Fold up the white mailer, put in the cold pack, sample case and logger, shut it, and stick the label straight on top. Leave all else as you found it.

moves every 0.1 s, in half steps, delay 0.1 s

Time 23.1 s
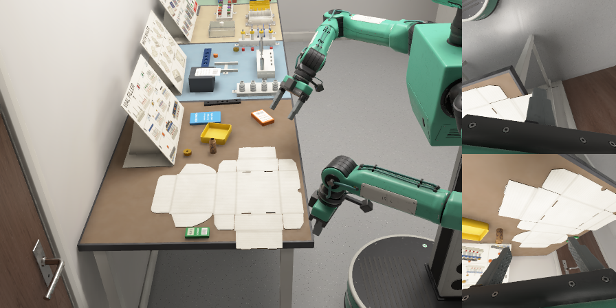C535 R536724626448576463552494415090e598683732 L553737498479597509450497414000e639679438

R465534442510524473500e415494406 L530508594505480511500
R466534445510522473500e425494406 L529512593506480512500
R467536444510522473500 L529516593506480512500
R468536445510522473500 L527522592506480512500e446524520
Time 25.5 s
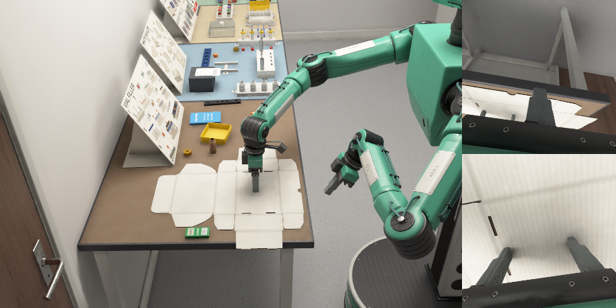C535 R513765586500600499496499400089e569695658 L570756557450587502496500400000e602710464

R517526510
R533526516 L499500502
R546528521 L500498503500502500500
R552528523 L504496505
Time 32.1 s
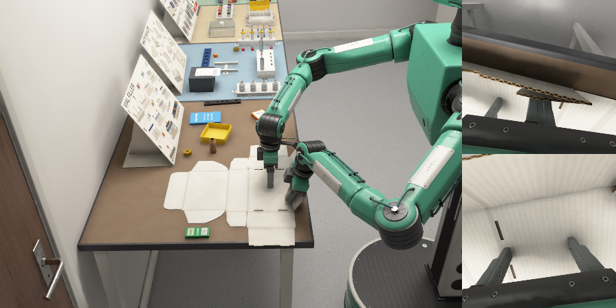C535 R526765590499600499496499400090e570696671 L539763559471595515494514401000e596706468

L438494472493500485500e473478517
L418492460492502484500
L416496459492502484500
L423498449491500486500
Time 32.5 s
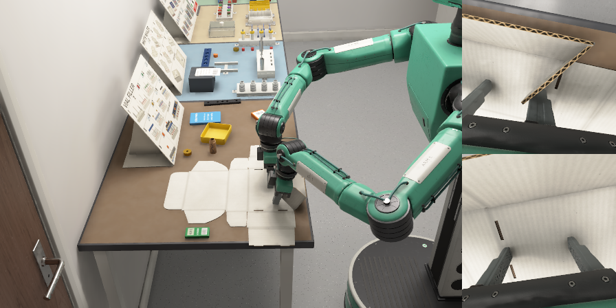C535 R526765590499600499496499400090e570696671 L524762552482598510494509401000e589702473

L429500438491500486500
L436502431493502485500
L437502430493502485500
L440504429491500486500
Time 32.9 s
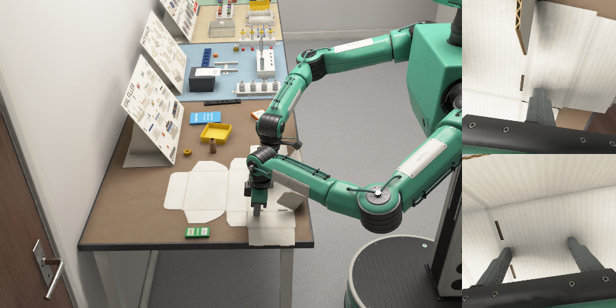C535 R526765590499600499496499400090e570696671 L510762540492600505494505400000e586700476

L442502433489500487500
L462506457493500492500e479492529
L486514482e488498516
L498516496
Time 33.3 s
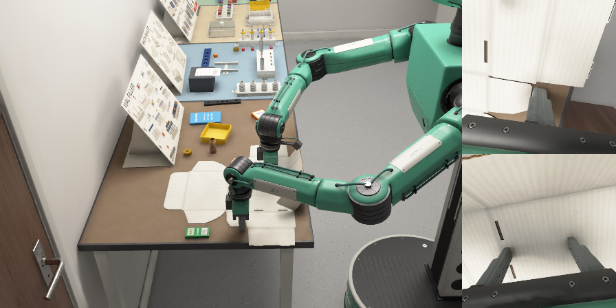C535 R526765590499600499496499400090e570696671 L500764528501600500494500400000e581698482

L500516500
L500512503
hold
hold
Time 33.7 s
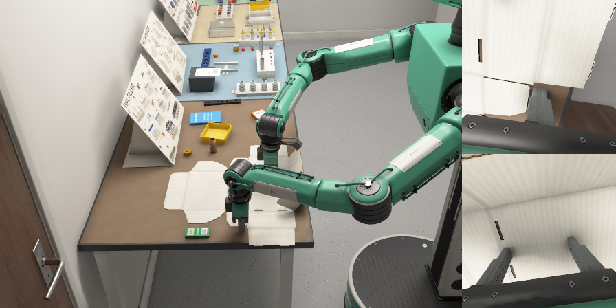C535 R526765590498600499496499400090e570696671 L500765527500600500494500400000e581699483

L499504502
L496500505
L498500513
L499498522
L503488520
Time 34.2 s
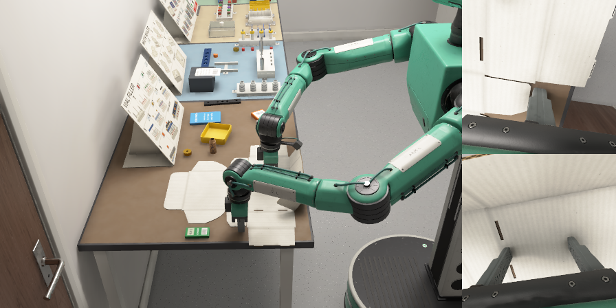C535 R526765590499600499496499400090e570696671 L499765528500600500495500400000e580699484

L502476514
L503466517
L503460520503502500500
L503458527
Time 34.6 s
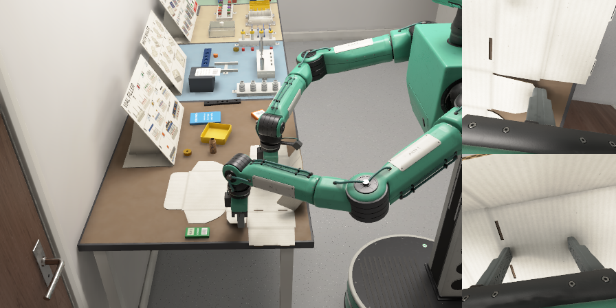C535 R526765590499600499496499400090e570696671 L499761530500600499495499400000e579697484

L503458537
L505460551
L505470561e480486527
L507494569
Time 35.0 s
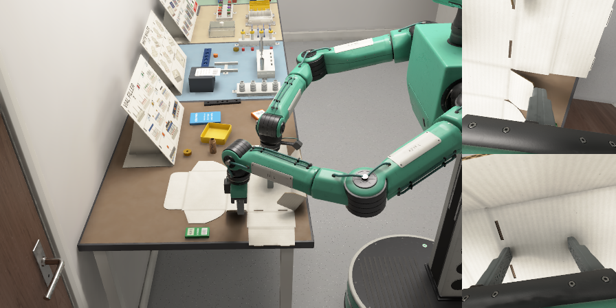C535 R526765590499600499496499400090e570696671 L500751537500600499494499400000e576693487

L505510571
L506520566
L505522558
R508528503 L504528545
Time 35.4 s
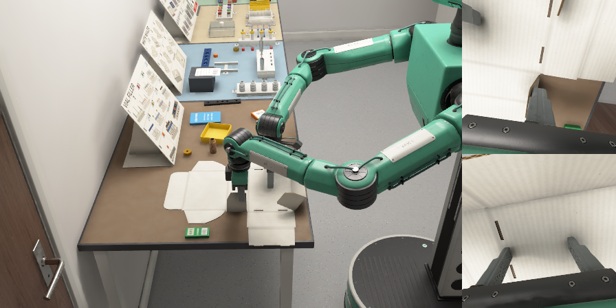C535 R526765590499600499496499400090e570696671 L501754552500600500494500400000e573695495

R506528502 L504532535
R506528502501500498500 L502534524
L501534516
L500526507
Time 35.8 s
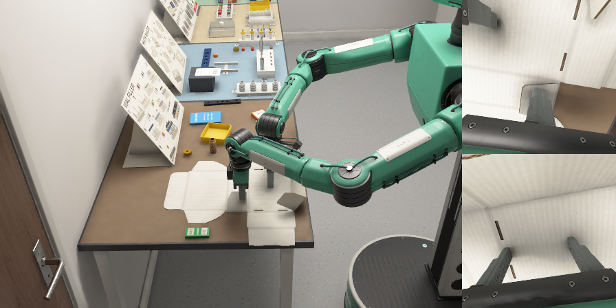C535 R526765590499600499496499400090e570697670 L501760558500600500494500400000e572699499

R508522503
R514486505500500507500 L500476493
R523446509499502514500e498468536 L500444480e497470483
R532414521496502519500e500454557 L500430463
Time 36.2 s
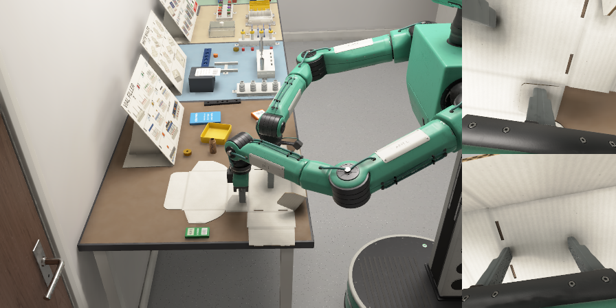C535 R527763590496600499495499400090e570694675 L500760558500600500494500400000e572697497

R546412536496502519460e507458569 L506434455500500500540
R557430547496502519460e513466574 L520444480500500500540
R566448548497502518460 L533454519500500500540
R577470547497502518460 L550474547500500500540
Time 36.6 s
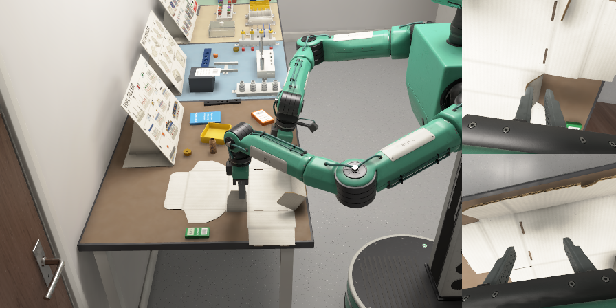C535 R536747597482598497494496400065e571687687 L502748551500600500494500400029e574692491

R588488542497502518460 L562500558500500500532
R593502536499500519473 L562532548
R588512529499500519500 L554556534
R564544524497502518500e519532529 L546574519500500500500
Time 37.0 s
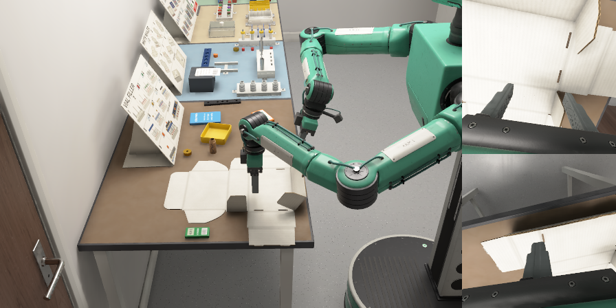C535 R554743606468595494494492400000e576686700 L514747561500600500494500400080e575694491

R532574524497502518500e519542521 L537578510
R492582521497502518500 L522556504
R468576516497500518500 L509530501
R475546511499500512500 L502516501
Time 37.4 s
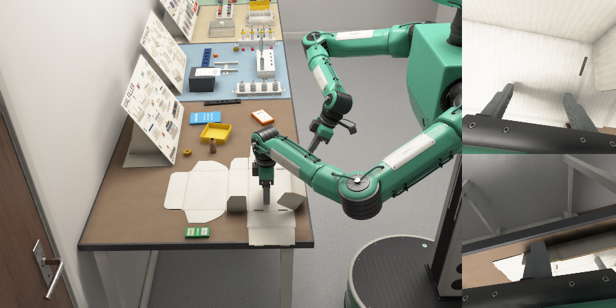C535 R561756611456589493494489401000e580694706 L522762564500600500494500400080e577702490

R488516506 L502516501
R475500504 L503518500
R450502508498500499500e500486507 L503524500
R436504510491500491500 L503526500
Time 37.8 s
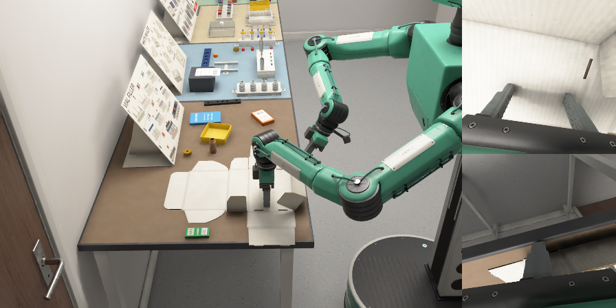C535 R556762612451587492494488401000e582698707 L521765565499600500494500400080e578703490

R434500509483498483500
R434498496481496479500
R436498476483496480500e489490487
R448498452492496484500
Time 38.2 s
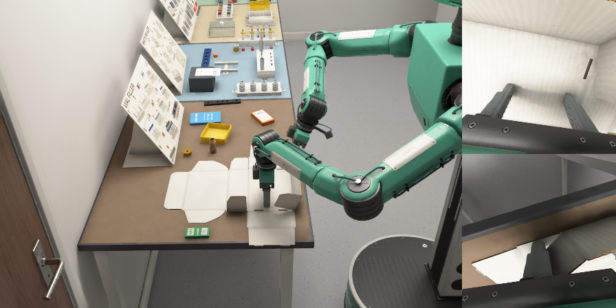C535 R540763613463591482494478403000e582694709 L521765565499600500494500400080e578703491

R466496438503496490500
R489498433509498494500
R509498437511500498500
R524498450512500501500e476496441
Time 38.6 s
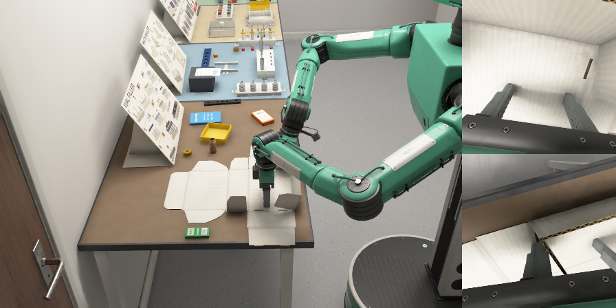C535 R534763602470594482495479402000e577694698 L521765565500600500494500400080e577703491

R531500461510500500500e483494453
R526502467e489500465
R513502475501500498500
R478498506503500492500
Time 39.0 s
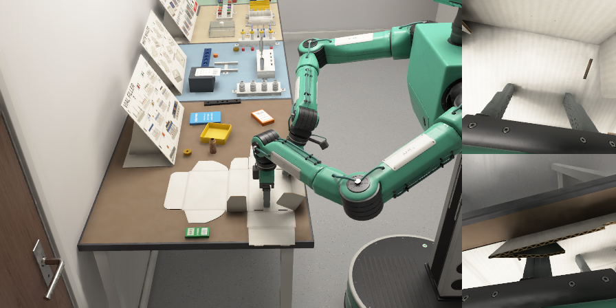C535 R540763592470595488494486401000e573693688 L521765565500600500494500400080e577703491

R441492536505500486500
R420492553506500485500
R420496555505498484500e498486503
R428498561505498484500e499486504 Le500506503
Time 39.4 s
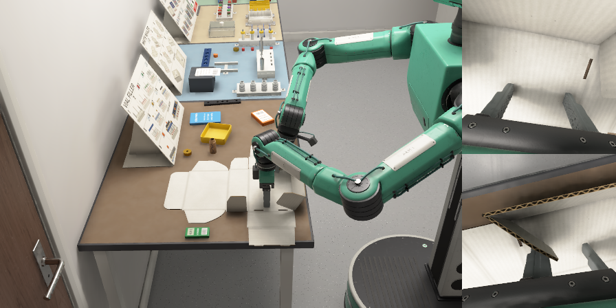C535 R527762599479598492494491401000e572691687 L521765565500600500494500400080e577703491

R438500571506500485500
R442502579506500485500
R445504582506500485500
R447502580506498485500
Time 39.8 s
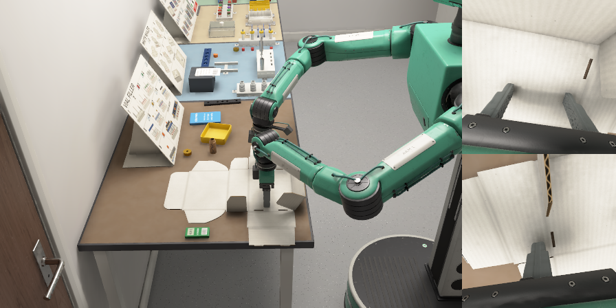C535 R515762612490599496494495400000e572690689 L521765565500600500494500400080e577702491

R449502574506498485500
R467508548
R487514521
R497518508e496504492
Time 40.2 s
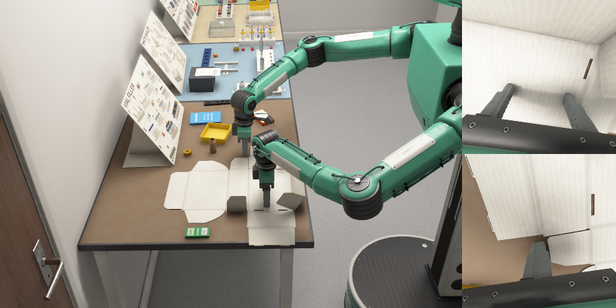C535 R505763627500600499495499400000e572691688 L521765565500600500494500400080e577702491

R500518500
R500512500
R500506500
hold
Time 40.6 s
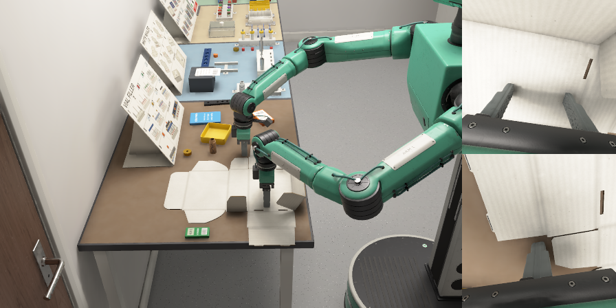C535 R505766628500600499495499400000e572691688 L521765565499600500494500400080e577702491

hold
R499504494
R498500489
R497500480
R498498476
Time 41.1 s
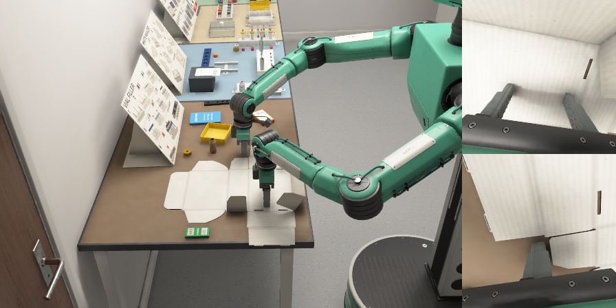C535 R504766626500600500494500400000e572691686 L521765565500600500494500400080e577702491

R500488483
R500476490500500500500
R499466487 L503526500
R500462483
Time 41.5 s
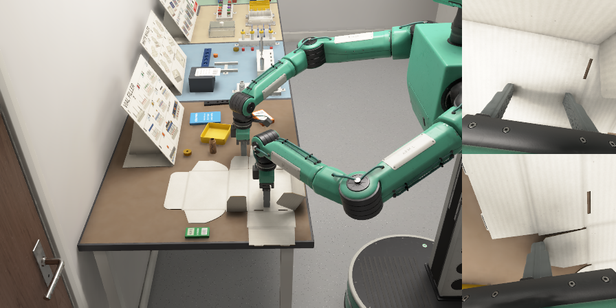C535 R504763625500600501494501400000e571690685 L521765565500600500494500400080e577702491

R499460474
R498460466
R498460452
R498468442e487482456
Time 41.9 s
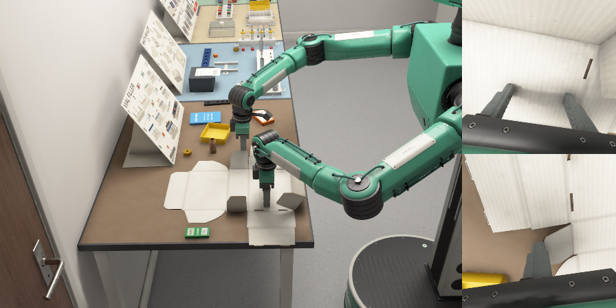C535 R504754620500600501494501400000e570686683 L521765565500600500494500400080e577702491

R497494433e488494445
R496514428e491508434
R495520432e496516435
R497524443e498514442
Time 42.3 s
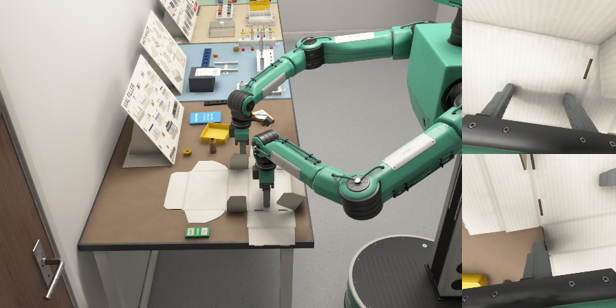C535 R503753604500600500494500400000e568685668 L521765565500600500494500400080e577702491

R497530456
R498532466
R498534479
R499532487
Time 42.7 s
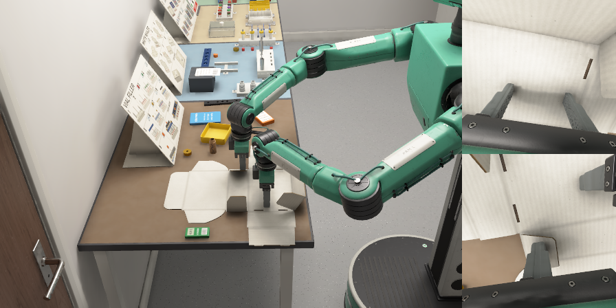C535 R503759597500600500494500400000e568688661 L521765565500600500494500400080e577702491

R499526494
R500510500
R501476508
R500448520
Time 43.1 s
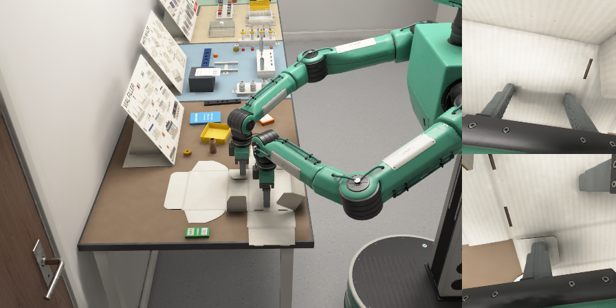C535 R503763596500600500495500400000e568691658 L521765565500600500494500400080e577702491

R488460533
R477490545
R471504550
R469506546
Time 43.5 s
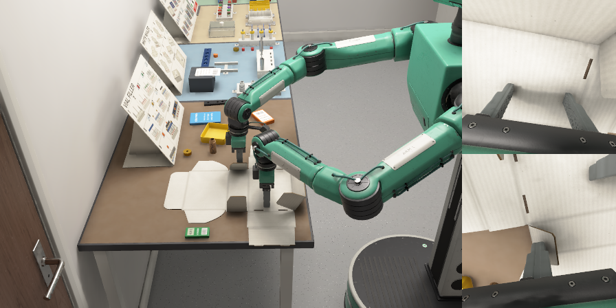C535 R499757603500600500495500400000e568688663 L521765565500600500494500400080e577702491

R456508530
R441510509
R454504496500500503500
R493492490501500506500
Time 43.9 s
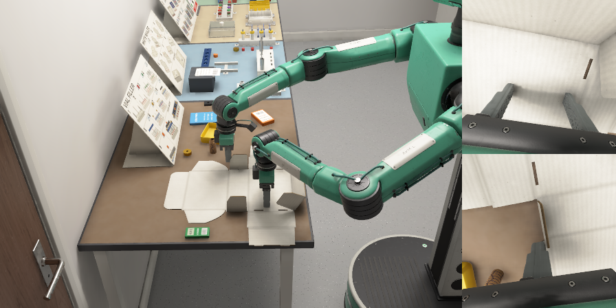C535 R488759608500600500494500400000e568689653 L521765565500600500494500400080e577702491

R521480491501500508500e494484542
R531474495502500511500e495476561
R538472493501500513500
R543474492501500513500
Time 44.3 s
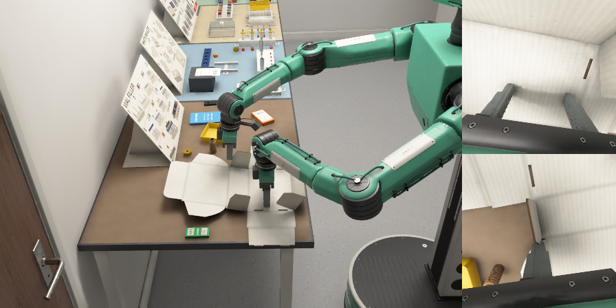C535 R492754607492600501494500400000e567685662 L521765564500600500494500400080e577702491

R548478493500500510500
R551484491500500510500
R553492492501500513500
R555500493501498513500
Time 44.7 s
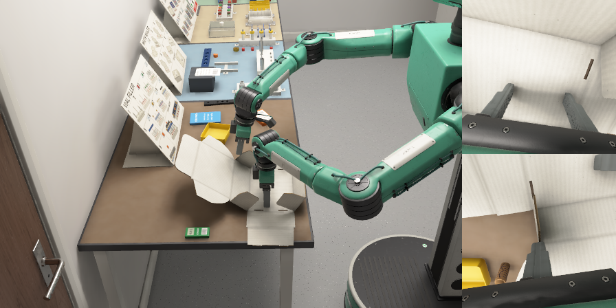C535 R502747605479598501494500400000e568680678 L522765564500600500493500400080e577702491

R556506494502498511500
R552516496502500511500e506498526
R542520496501500508500 L503512500499498504500
R523518499500500503500 L510474500501498518500
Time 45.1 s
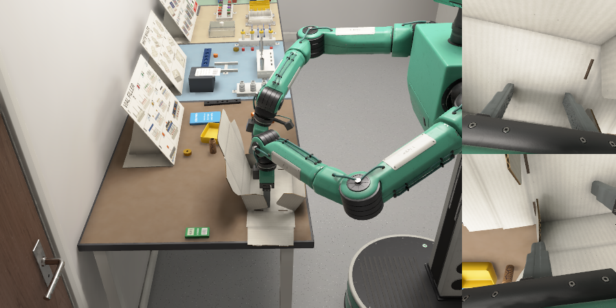C535 R512747604470595502494500400000e570679684 L522765564499600500493500400080e577703491

L516436495502498531500
L517412480501500536500
L515416459501500536462e535462432
L513438438502500534500e549470422
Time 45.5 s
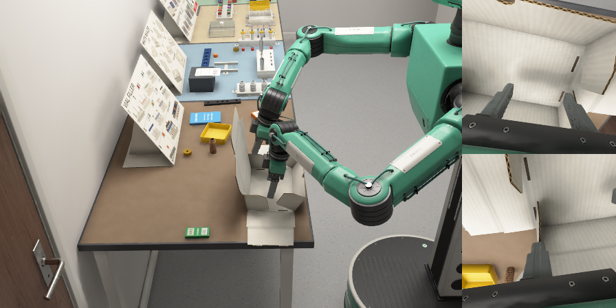C535 R514747604469595501494500400000e570679685 L525749560474596501494499400068e583696478

L515470429501500536500e562488422
L518518439501500536500e566512434
L519554457503500530500e558524451
L519580481501500516500
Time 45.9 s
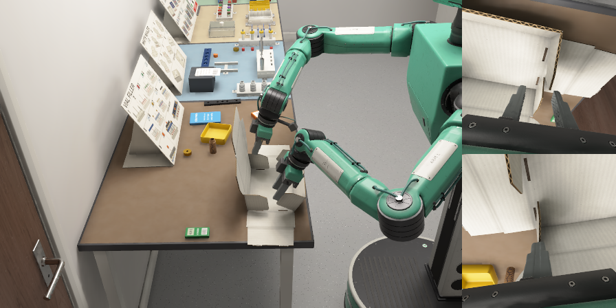C535 R514747604469595502494500400000e570679685 L529751547450587503494500400042e597697463

L507580498
L482548504
L462514505
L458502507
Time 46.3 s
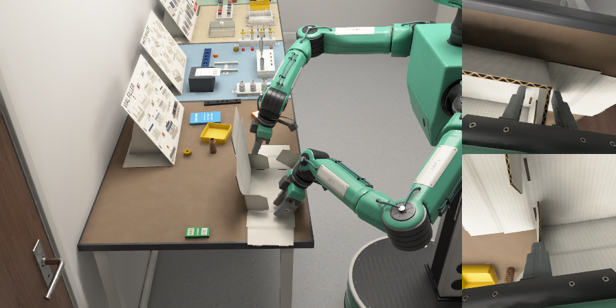C535 R514747604469595502494500400000e570679685 L527762546449586503494500400042e599702463

L461504506500500500476
L468504506
L475504507
L486510505e489500512
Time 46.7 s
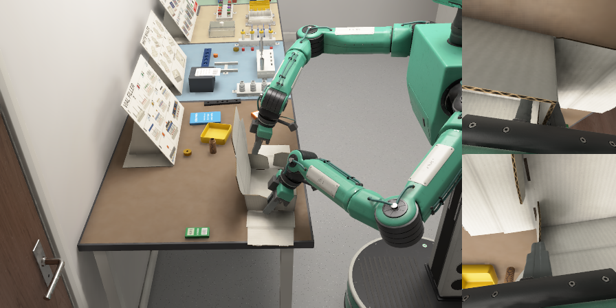C535 R514747604469595502494500400000e570679685 L519763547449586503494500400018e595703467

L495514504
hold
L500512503500500500482
hold
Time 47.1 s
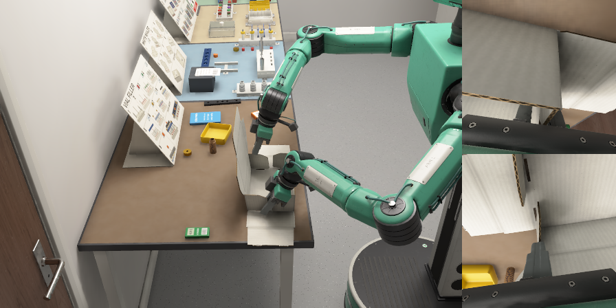C535 R514747604469595501494500400000e570679685 L517763548449586503494500400016e594703468

hold
hold
R500504510500500497500
R503488530500498490500
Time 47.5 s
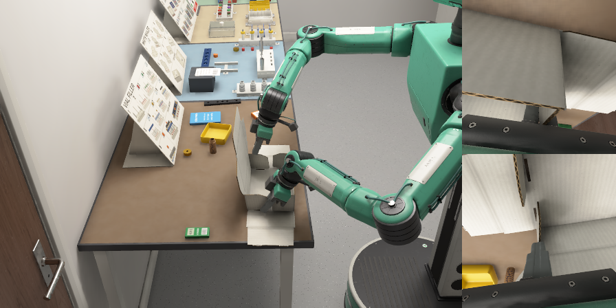C535 R514747604470595501494500400000e570679685 L517763548449586504493500400003e594703468

R512476551501496486500
R528484570500494483500
R542502582500494483500e527498572
R542516588499494484500e530502571
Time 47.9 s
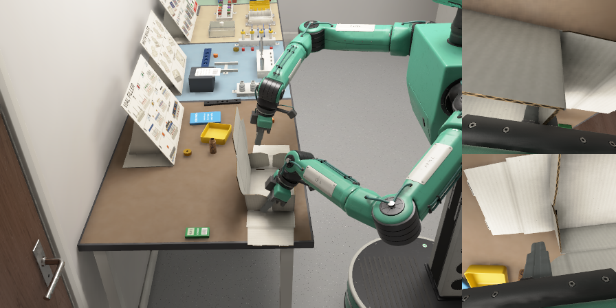C535 R519745619482598500498500400000e574677698 L517763548449586504493500400003e594702468

R534524586499496484500
R524538582500496483500
R517550579500494483500
R512556578500494483500
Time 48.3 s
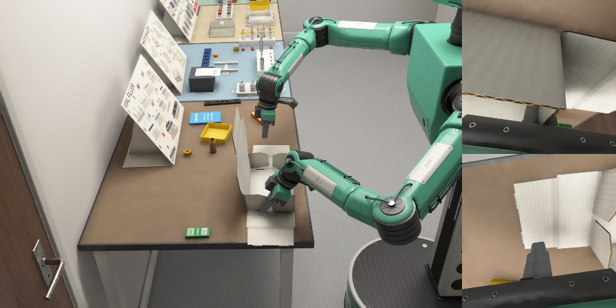C535 R524751635492600500502500400000e580680709 L517763548449586504493500400003e594703468

R509548566501496486500e518516526
R505526534e507504510
R501506508e500500500
Re498502496
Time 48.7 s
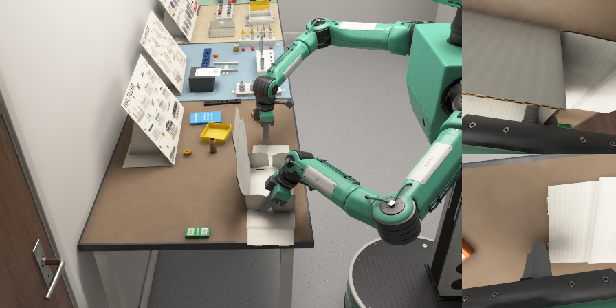C535 R526760646500600499505499400000e584683715 L517763548449586504493500400003e594703468

hold
hold
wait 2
R500498497
hold
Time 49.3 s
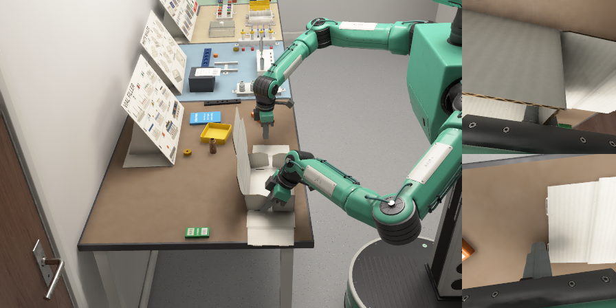C535 R526759646500600500504500400000e584683715 L517763548449586504493500400003e594703468

hold
R500500500
hold
R503502500
R516516499
R530534500
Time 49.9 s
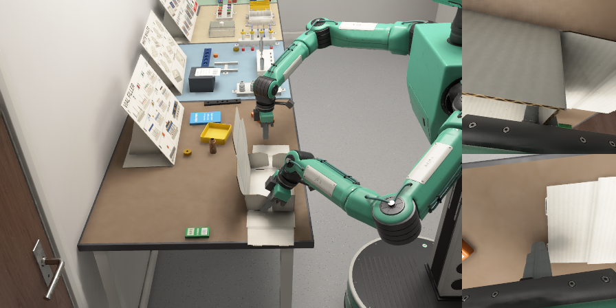C535 R526760646500600500504500400000e584683715 L517763548449586504493500400003e594703468

R527536497
R512526494
R501512488
R500506483
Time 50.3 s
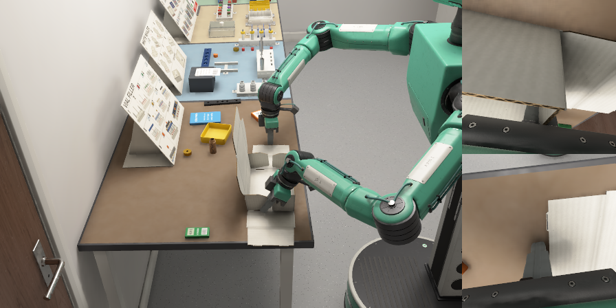C535 R530766645500600500504500400000e585686716 L517763548449586504493500400003e594703468

R499502482496500505500
R499498487491500513500
R500492493485500521500
R500486493478502526500
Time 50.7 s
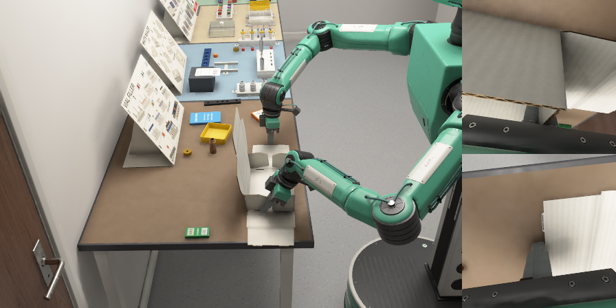C535 R530765644494600496504497400000e585687717 L517763548449586503493500400003e594703468

R500478490473504527500
R501472488471508526500
R502466484469512522500
R503460480468514516500e536502536
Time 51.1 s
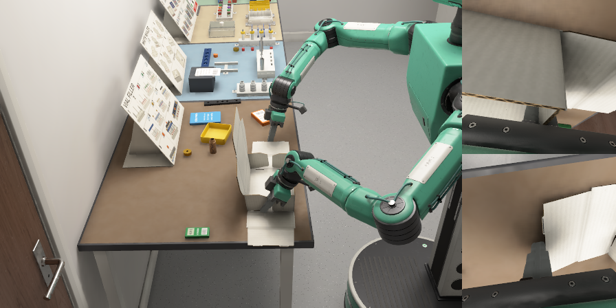C535 R530760642472593477500476403000e596689729 L517764548449586503493500400003e594703468

R501462478470512510500
R501468478476508505500
R500472480480506503500
R499470477482506504500
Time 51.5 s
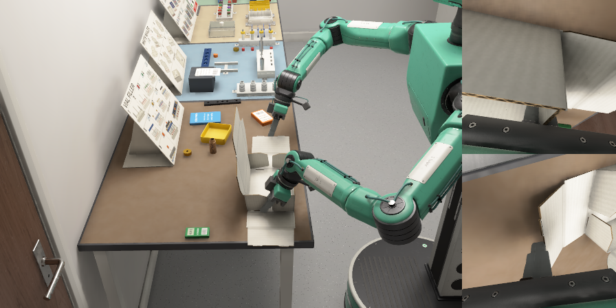C535 R530753639466587464495460408000e600689733 L517764548449586503493500400003e594702468

R494464464490508507500
R486456445500506510500
R480456439511502508500
R480460446516500505500
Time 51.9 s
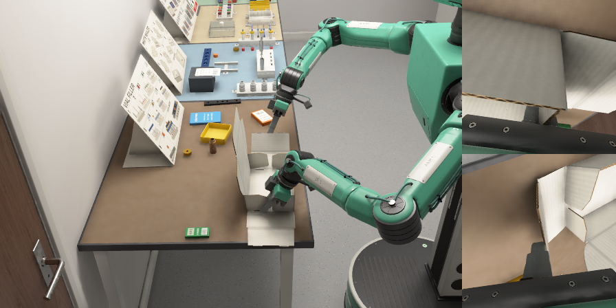C535 R527744630459584464494458409000e596688729 L517763548449586503494500400003e594703468

R483462453518500506500e447472447
R484464454518500506540e450468446
R487472456524502508540
R492478460532504511540
